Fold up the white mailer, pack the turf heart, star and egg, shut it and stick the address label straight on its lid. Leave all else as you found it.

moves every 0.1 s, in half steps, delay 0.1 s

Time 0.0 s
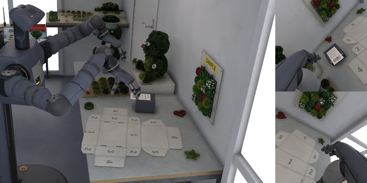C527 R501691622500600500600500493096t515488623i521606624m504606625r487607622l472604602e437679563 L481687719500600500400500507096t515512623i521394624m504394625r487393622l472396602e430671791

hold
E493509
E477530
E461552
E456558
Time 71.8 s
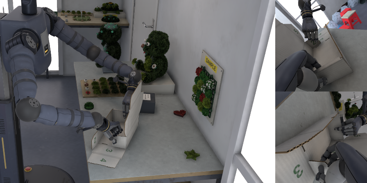C527 R496749608554584496507500600000t517538606i520553607m506545563r490543557l478542551e412675544 L503745663497598481515519597001t514466624i516444624m506455564r490457557l478459552e451690743

Lt501494499i500504499
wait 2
R498500501
R497500503
R495498503
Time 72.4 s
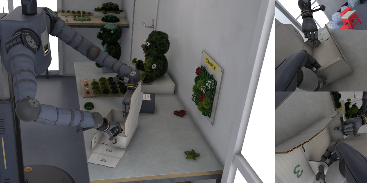C527 R495749608554584496507500600000t517538606i520553607m506545563r490543557l478542551e412675543 L503745663496598481515519597001t514466624i516444624m506455564r490457557l478459552e451690743

hold
Li501504499
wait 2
Lt502486495i501511495m500500502r500501501
Lt503476490i503520490
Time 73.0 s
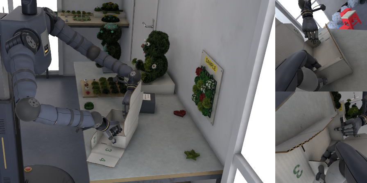C527 R495749608554584496507500600000t517538606i520553607m506545563r490543557l478542551e412674543 L503745663496598481515519597001t514466624i517444624m506455564r490457557l478459552e451690743

L500502500t504472488i505524488m500500501r500500499
L500500500m500500499l501500499
L498500501501500502500
Lr499499499
hold
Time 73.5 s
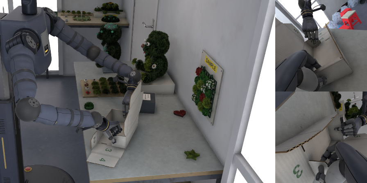C527 R495749608554584496507500600000t517538606i520553607m506545563r490543557l478542551e412674543 L503745664496598482515519597000t514464624i517446624m506455563r490458557l478459552e451690743

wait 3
L498498501
L497498503
L495498503
hold
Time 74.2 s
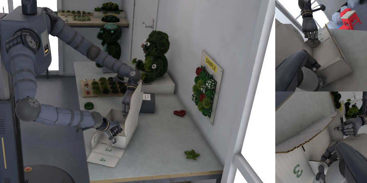C527 R495749608554584496507500600000t517538606i520553607m506545563r490543557l478542551e412674543 L503745664496598482515519597000t514464624i516446624m506455563r490457556l478459551e451690744

hold
L500508500
L501516502t504478491i504519491r500500499l500499499
L501520502t504481493i503515493
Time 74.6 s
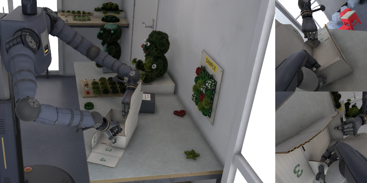C527 R495749608554584496507500600000t517538606i520553607m506545563r490543557l478542551e412674543 L502745664496598482515519597000t514464624i516446624m506455562r490457556l478459551e451691744

L501528502t503484494i502513494
L501536504t503485495i502511495
L501540504t502486495i501509496
L499540504t502486496i501508497
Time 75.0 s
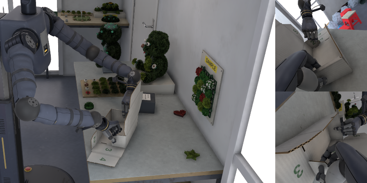C527 R495749608554584496507500600000t516538606i520553607m506545563r490543557l478542551e412674543 L502745664497598480516520597000t514465624i517446624m506454561r490457556l478458550e450691743

L499540504t502487496
R504504501 Li501507498
Lt502487497
Lt502488497
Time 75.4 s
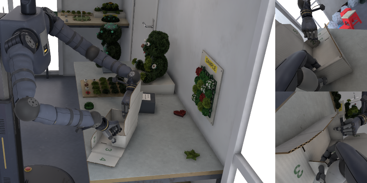C527 R494749608554584496507500600000t516538606i520553607m506545563r490543557l478542551e412675543 L502746664498598480516520597001t514466624i517446624m506454561r490457556l478458550e450691743

Lt502489497i501506498
L500540506t501491498i500503499
L499542504t501493498i500501499l500501501
L499546504t501494499i500499500m500501503r500500501
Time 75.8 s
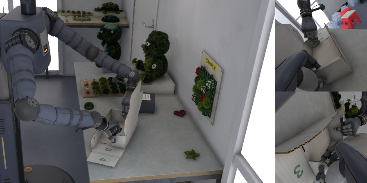C527 R494749608554584496507500600000t516538606i520553607m506545563r490543557l478542551e412675543 L502746664498598480516520597001t514466624i517446624m506454561r490457556l478458550e450691743

L500548506t501495499m500502505r500501502l501501502
L500548506i500498501m500502506r500501503l501501503
Lt501495499m500502507r500501503l501501503
Lm500501508r500501503l501501503
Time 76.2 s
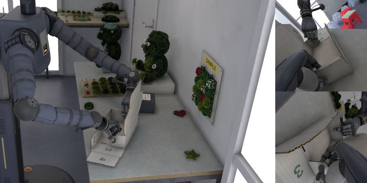C527 R494749608554584496507500600000t516538606i520553607m506545563r490543557l478542551e412675543 L502746663498598480516520597003t514468625i517445624m507455560r490458558l478459552e450691743

Lt501495499m500501509
Lr500501502
Lt501496499i500499500m499501509l500500501
Lm499501510r500500502l500500501
R506504498 L508504498501500502500l500500501
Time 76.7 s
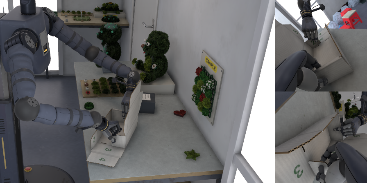C527 R494749608554584496507500600000t517538606i520553607m506545563r490543557l478542551e412675543 L502746664499598479516521597003t514468625i517444625m507455561r490459561l479460555e450692743

hold
R506502500 L505510497i499500500m500500505
hold
hold
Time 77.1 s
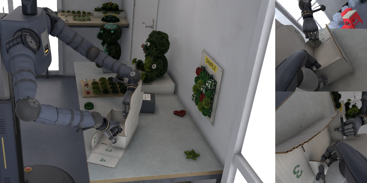C527 R495749608554584496507500600000t517538606i520553607m506545563r490543557l478542551e412675543 L504745663499598479516521596002t515466624i516442625m506456567r490459563l478460556e450692743

hold
R504500499t500503499m500500501r500499501l500500501 L497536503503500503500
R503500497i500498499m500499502 L495558505505500505500
R503500497499500498500i500499499m500499503r500499502l501499502 L494558508
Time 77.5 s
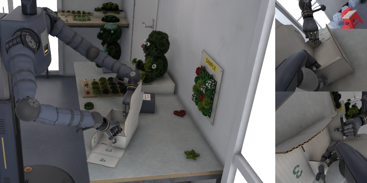C527 R495749608554584496507500600000t517538606i520553607m506545563r490543557l478542551e412675543 L504746663498598479516521596002t515466624i516442625m506456566r490459563l478460556e450692743

Rt500502499m500499503r500499502l501499502 L494558510
Ri500499500m500500503r500499503l501499503 Ll501500501
Ri500499500m500500503
Rr500499502
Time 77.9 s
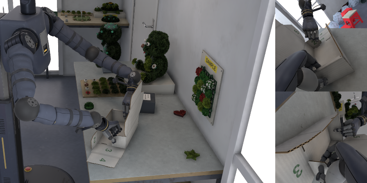C527 R495749608555583496507500600000t517538607i519554607m506544567r490542559l479540554e412675543 L504746663499598479516521596004t515467625i516443625m506455563r490459563l479460557e450692742

Rm500500502l500500501 L506504500501500502500
Rm500500502r500500501
R506504498 L505510497
hold
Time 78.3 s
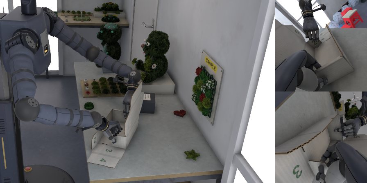C527 R495749608555584496507500600000t517538606i519554608m506544568r490541561l479540556e411674543 L505745663499598479516521596002t515466624i516442625m506456568r490459563l479460557e450692742

hold
Rr500500501l500500501
Rm500500502 L497522503
R502506499 L491546506505500505500
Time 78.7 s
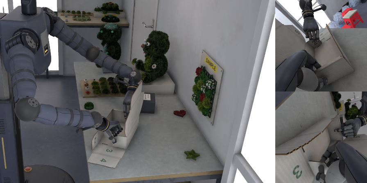C527 R495749608555584496507500600000t517538606i519554608m506543569r490541562l479540556e412674543 L505745663499598479516521596002t515466624i516442625m506456568r490459563l479460557e450692742

R502508499501500502500 L488558509508500506500
L488558511
hold
hold
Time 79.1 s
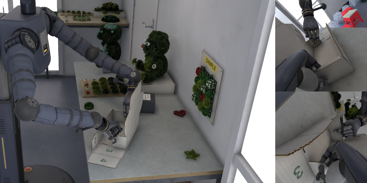C527 R495749608554584496507500600000t516538606i519554608m506543569r490541563l478540557e412675543 L505746663499598479515521597003t515467624i516443625m506454564r490459563l479460557e451691741

Rl501499500
hold
R506504500 L506504500500500500500
hold
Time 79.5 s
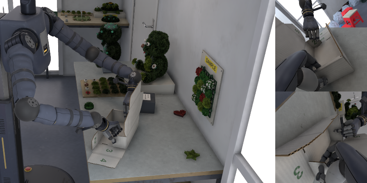C527 R495749608554584496507500600000t516538606i519554608m506543569r490541563l479539557e412675543 L505746663499598479516520597003t515467624i516443625m506454565r490459563l479460557e451692741

hold
hold
hold
hold
